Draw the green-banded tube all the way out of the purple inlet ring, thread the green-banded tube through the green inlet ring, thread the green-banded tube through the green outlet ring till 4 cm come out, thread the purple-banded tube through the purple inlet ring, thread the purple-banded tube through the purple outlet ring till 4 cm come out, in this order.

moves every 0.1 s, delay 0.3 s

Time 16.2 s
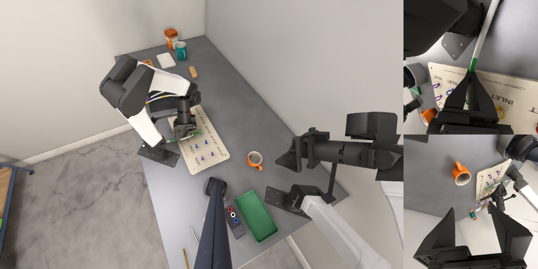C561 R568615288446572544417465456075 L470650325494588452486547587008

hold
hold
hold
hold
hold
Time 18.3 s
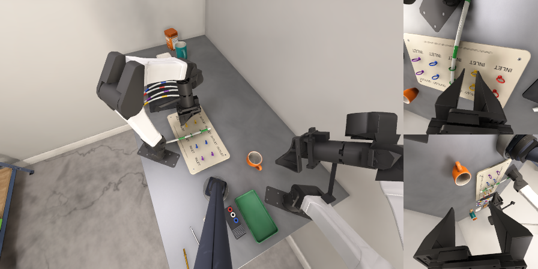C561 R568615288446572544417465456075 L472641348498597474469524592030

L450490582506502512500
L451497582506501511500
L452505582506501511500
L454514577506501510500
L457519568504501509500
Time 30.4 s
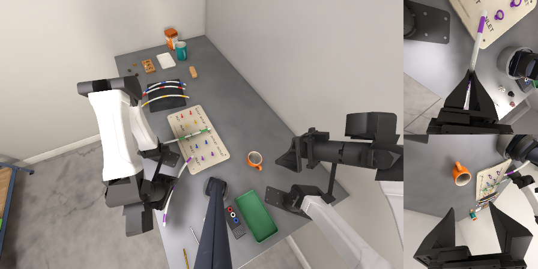C561 R568615288446572544418465456075 L478640278536592514585473455008

L505512500500505502500
L508505499499503500500
hold
hold
hold
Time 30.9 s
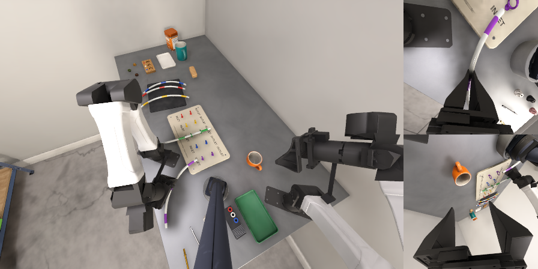C561 R568615288446572544418465456075 L476648279533593516582480447008

hold
L504499509501502499500
L505498515503504500500
L507498517503505499500
L509497516
L511498512502504499500
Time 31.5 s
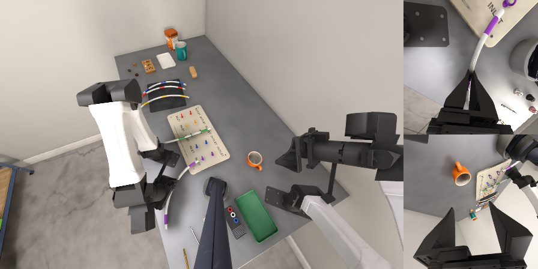C561 R568615288446572544418465456075 L477648279533593515582480446008

L513499510
L515499509501503498500
L515499510501504498500
L517500513501506499500
L518500515501507500500
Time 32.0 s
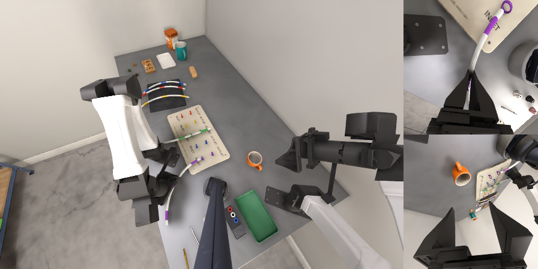C561 R568615288446572544418465456075 L479647282533593515580481444008

L518501516501508500500
L517502514501509501500
L513502509
L510501504500507500500
L506501500
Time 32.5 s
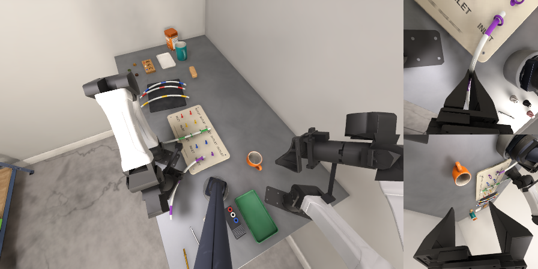C561 R568615288446572544418465456075 L484647286532594514579482442008

hold
hold
hold
L503503503501503497500
L505503505502504495500
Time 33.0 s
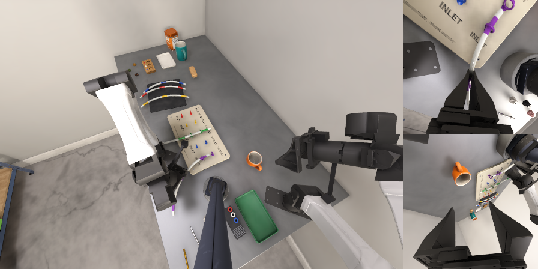C561 R568615288446572544418465456075 L487647288532594513576483437008

L508503507
L511502509502503495500
L513501508501502497500
L514501508501502499500
L517498511503506503500
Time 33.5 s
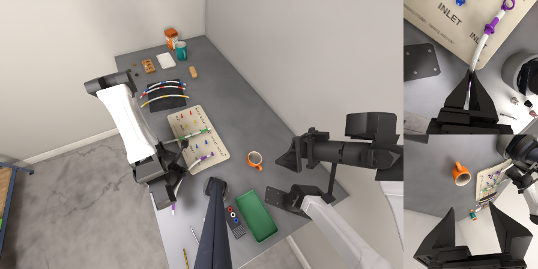C561 R568615288446572544418465456075 L487648289533593513574483435008

L519495513505510507500
L519496517507514511500
L518498516508518515500
L518499514508520516500
L516499512508520516500
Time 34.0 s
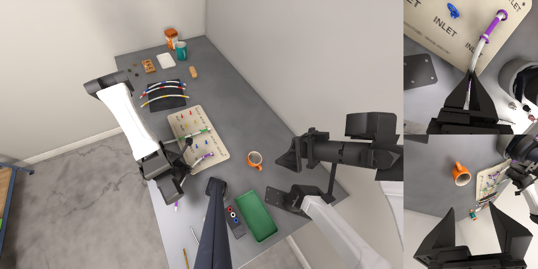C561 R568615288446572544418465456075 L491649293533593515574485435008

L511500508506517513500
L507500503
hold
hold
hold
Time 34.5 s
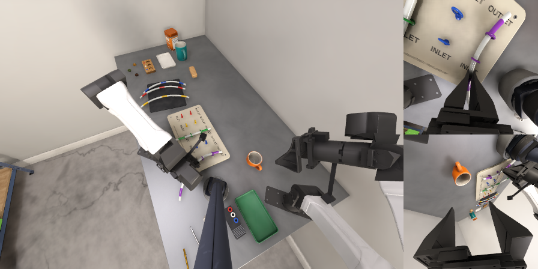C561 R568615288446572544418465456075 L498649300522595521566501425008

hold
hold
L501498498499501501510
L501498498499501501509
hold
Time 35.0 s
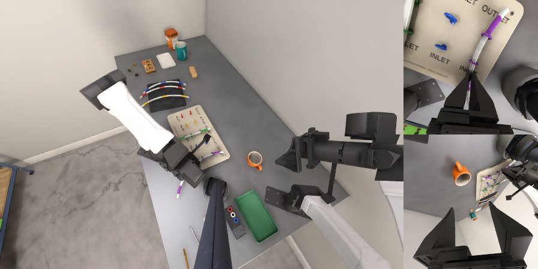C561 R568615288446572544418465456075 L498649300519596521560506420008

hold
L501496498
L500485497499499499500
L499472496499499498512
L495457495498499496500
L489445495498499494519
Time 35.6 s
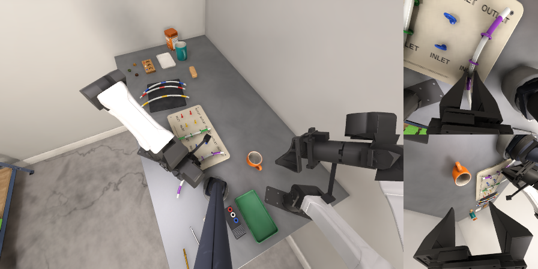C561 R568615288446572544418465456075 L498649300519596521559506420017

L481440496498499493500
L474441500500498494508
L473448505501497496500
L475457509503496497500
L481470512503495498500
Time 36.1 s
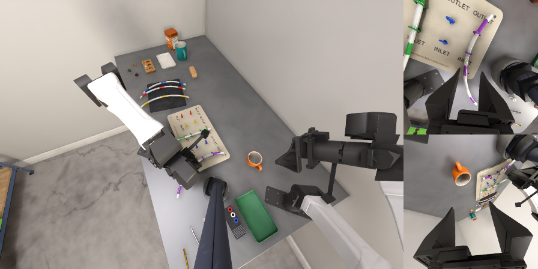C561 R568615288446572544418465456075 L497634296526595516558498418052

hold
hold
hold
hold
hold
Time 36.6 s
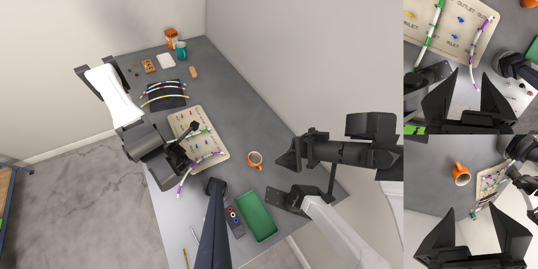C561 R568615288446572544418465456075 L490623297528595516559497419052

hold
hold
hold
hold
hold
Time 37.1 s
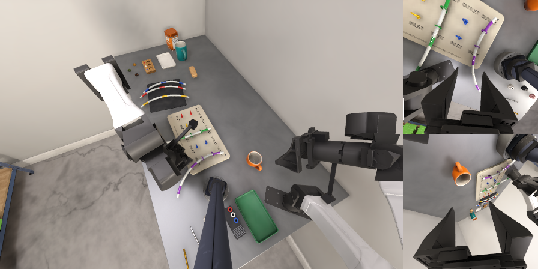C561 R568615288446572544418465456075 L489623298527595518560498420052

hold
hold
hold
hold
hold
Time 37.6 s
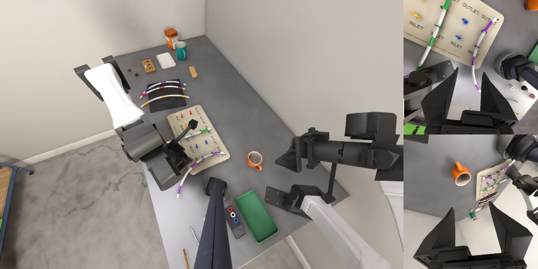C561 R568615288446572544418465456075 L489623298527595518560498420052

done
